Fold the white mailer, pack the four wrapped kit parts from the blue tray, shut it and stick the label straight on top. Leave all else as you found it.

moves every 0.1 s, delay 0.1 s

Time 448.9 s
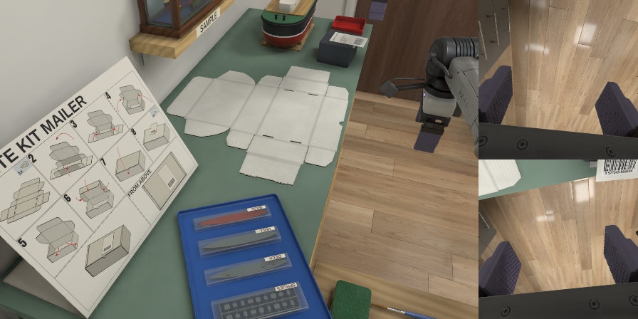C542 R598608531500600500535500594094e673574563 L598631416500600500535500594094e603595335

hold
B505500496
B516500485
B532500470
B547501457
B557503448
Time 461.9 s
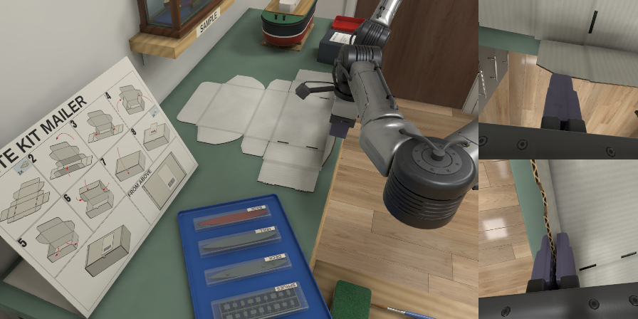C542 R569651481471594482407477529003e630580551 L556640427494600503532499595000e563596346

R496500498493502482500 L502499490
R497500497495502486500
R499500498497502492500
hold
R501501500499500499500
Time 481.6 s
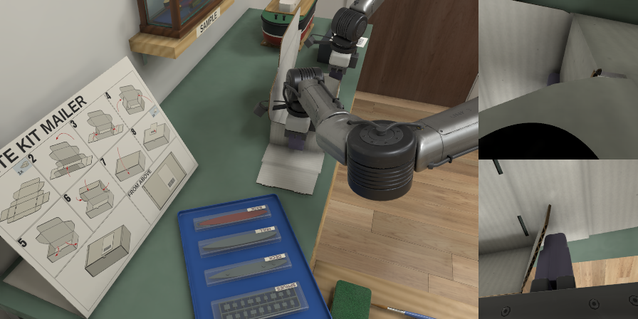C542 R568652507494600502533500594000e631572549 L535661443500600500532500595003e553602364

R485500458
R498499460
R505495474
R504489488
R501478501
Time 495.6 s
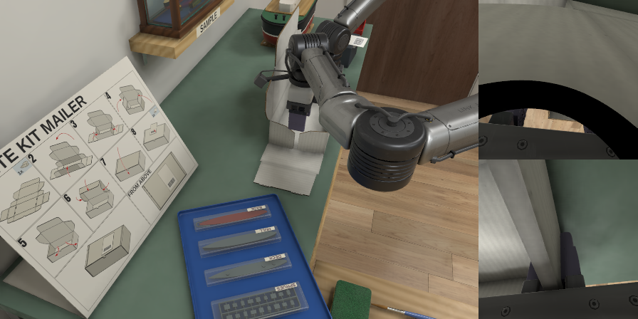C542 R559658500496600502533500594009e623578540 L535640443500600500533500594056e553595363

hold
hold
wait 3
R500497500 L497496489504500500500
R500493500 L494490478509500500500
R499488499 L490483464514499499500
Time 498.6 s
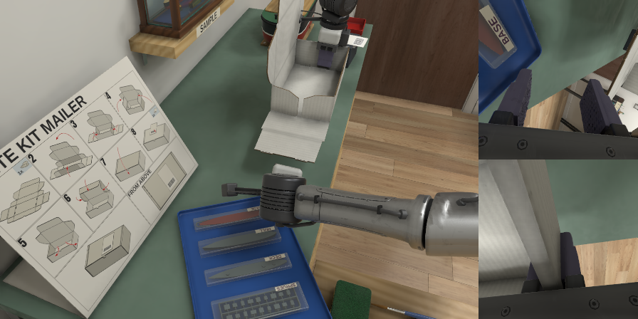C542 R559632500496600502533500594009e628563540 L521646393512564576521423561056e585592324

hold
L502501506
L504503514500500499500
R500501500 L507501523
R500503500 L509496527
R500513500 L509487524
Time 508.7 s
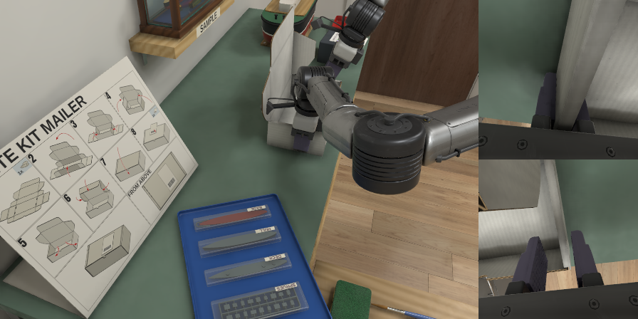C542 R563641497467594512533500594030e630555538 L538658440495600499533502594009e554596362

R503529501e492515498
R501517500
hold
R500500501
hold
hold
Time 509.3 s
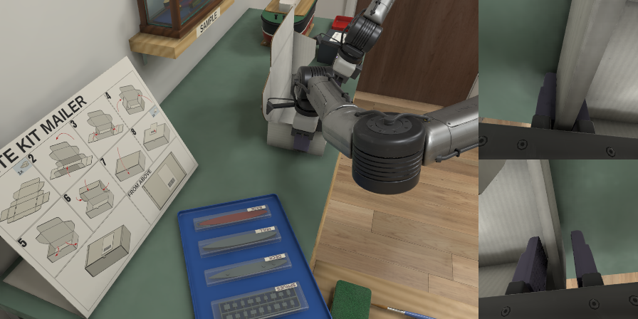C542 R564650498468594512533500594030e628560538 L538658440495600499533502594009e554596362

hold
hold
R500500501
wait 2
R500500500
hold
R500500500500500500494 L500501500497500501521
L500499500
L500493500
L501483500
R500500500500500500494 L500470500
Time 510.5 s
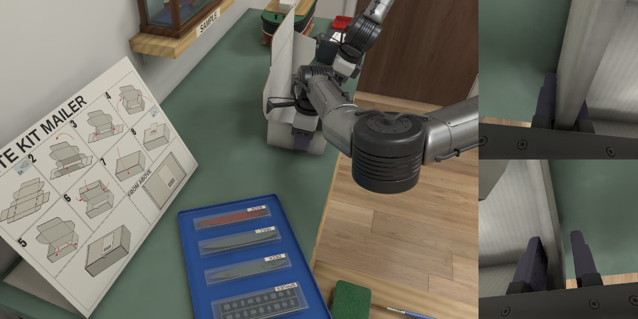C542 R564650498468594512533500594025e628560538 L538657440494600499533503594009e554596362

L499458500500500500500
R500500500500500500494 L493456496503500499500e505483491
L485462488507501497500
R500500499500500500496 L475471479511501494500
L468478471515500492500
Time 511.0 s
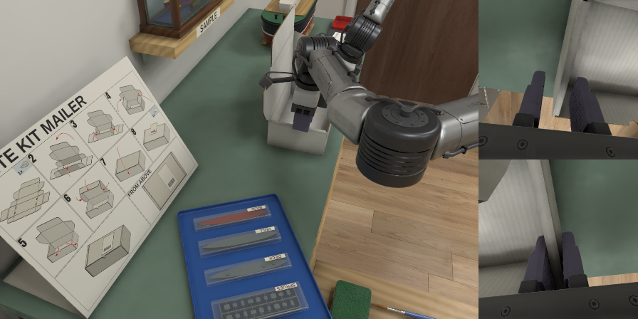C542 R564650498468594512533500594013e628561538 L535639439495600502533500594030e556589358

R500500500500500500497 L463482470516500491500
L459485474516500492500
L456490486514500494500
L453495500511500496500
L457499511507500497500e484499526
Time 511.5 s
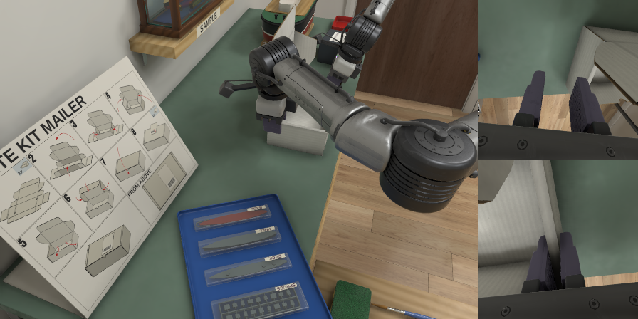C542 R564650498467594512533500594009e628561539 L516630426510596528531471590030e561590348

L469502516505500498500e485497526
L486502517503500499500
L502502518502500500500
L517501513
L530502503
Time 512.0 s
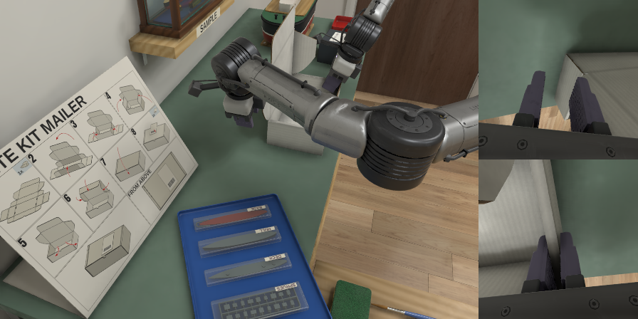C542 R564650498467594512533500594009e628561538 L504630433513592537530461587030e555590358

L540501495501499501500
L547501496501499503500
L547500506501497507500
L538499521501495513500
L526497530500495517500
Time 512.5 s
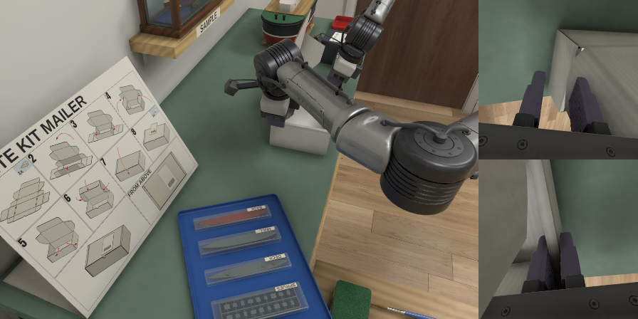C542 R564650498467594511531500595009e628561539 L523630434507592538530462587030e562591347

L515496533496495519500
L506495532491496519500
L499495534485498517500e475486543
L490495532482499514500e474484551
L480495529482500510500
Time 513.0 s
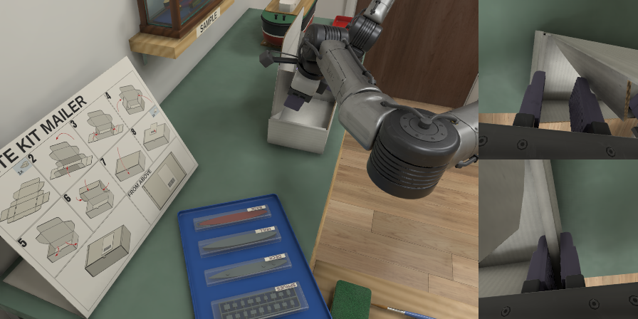C542 R564650498467594511533500594009e628561539 L530629449475593527532482593030e557588356

L482497520485500506500
L495500507491500503500
L512503495496500501500
R501500498500499500500 L529506485
L536507482499500499500
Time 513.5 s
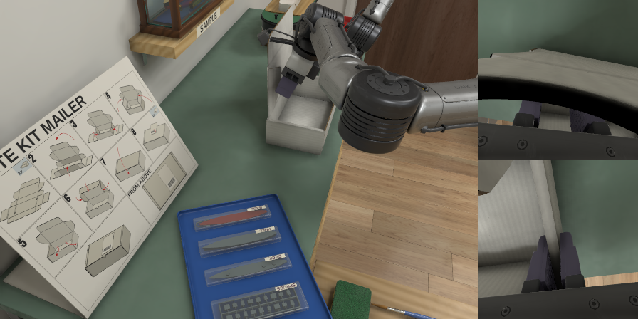C542 R564650498468594512534500594009e628561538 L527628456465593508533505594030e550584371

R500500500 L532506484
L521504490
L509502495500500499500
hold
L500500500
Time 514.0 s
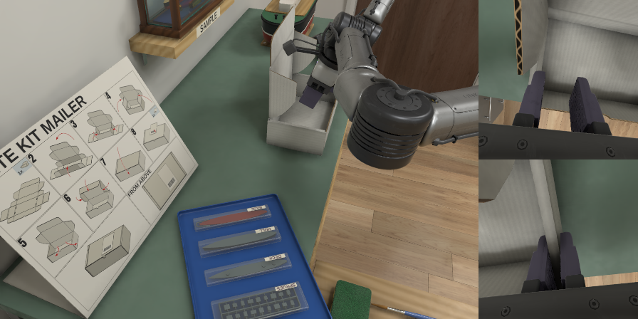C542 R564650498468594512533500594009e628561538 L540630450466594507533505594030e553586365

hold
hold
hold
L498500489499507497540
L495500476498514495500
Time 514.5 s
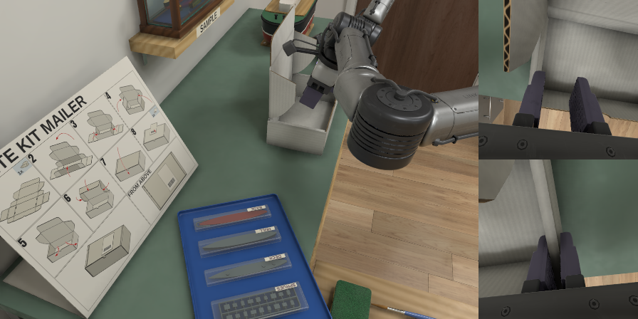C542 R564650498468594512533500594009e628561538 L540630450466594507533505594030e553586365

L493499464497520492500e519501463
L492500459496524491500
L491500457496526491500
L491501456496526492500
L490501456496527494500
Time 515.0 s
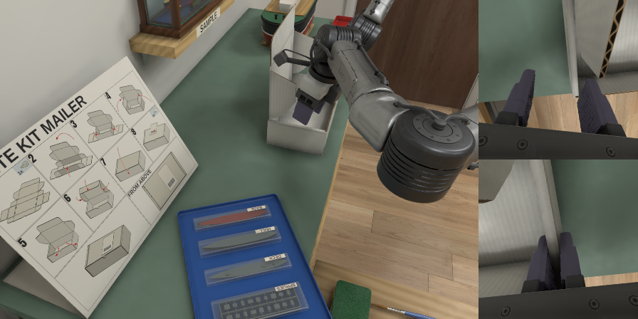C542 R564650498468594512533500594009e628560538 L536630433482598511564503577054e562588348

L489502456496528496500
L488503457497528498500
L488504457497528499500
L487504457497527500500
L487504457498527501500
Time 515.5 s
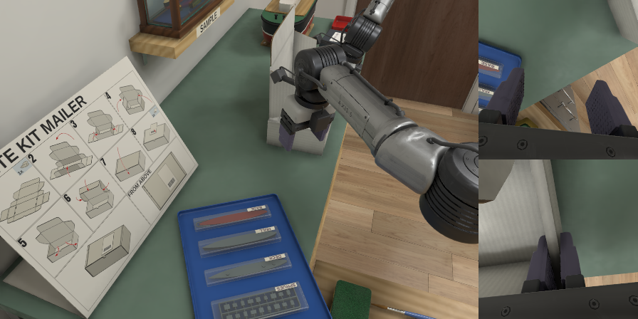C542 R564650498468594512533500594009e628560538 L531631411494599511592502538070e573591334

L486505457498528501500
L486505457497528501500
L486504457497528501500
L487504457498528501500
L487505457498528501500
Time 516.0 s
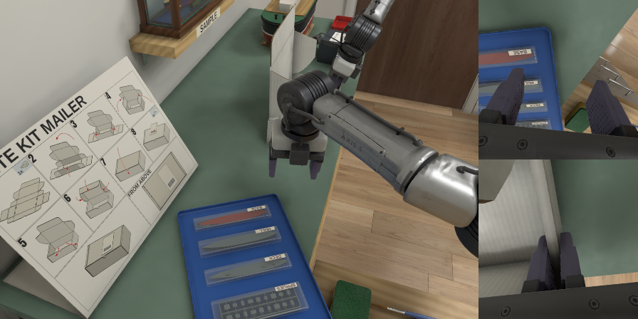C542 R564650498468594512533500594009e628560538 L524633389498600509600503491070e582592326

L487505457498528501500
L486504457497528501500
L486504456497528501500
Re500500500 L486504457498528501500e505504497
L486504457498528501500
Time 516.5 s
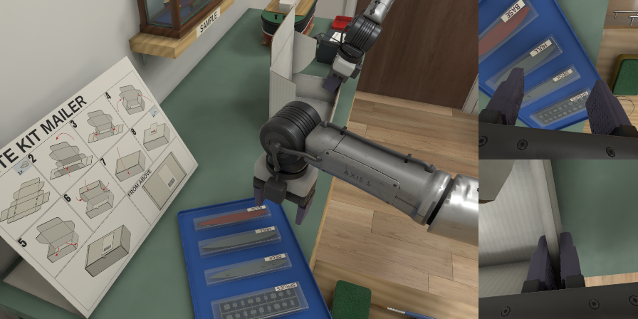C542 R564650498468594512533500594009e628560538 L517636366500600506583503445070e587593323

L487504457498528501500
L487505457497528501500
L486505457497528501500
L486506459497527501500
L489510466498522501500
